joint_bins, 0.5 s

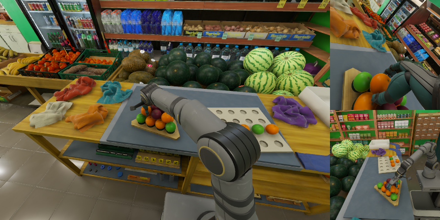R joints -32 21 9 85 -20 36 25, 491 340 116, 5 2 -100, 89 46 5, 48, tips 13 7 105, 18 68 106, 3 68 105. Torso joints 381. Base. Camera 21 171 577, 72 10 -69, 14 -99 0

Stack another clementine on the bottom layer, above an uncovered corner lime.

128 128 128 129 128 127 128 107 128 128 128 128 128 128 128 128 128 128 128 128 128
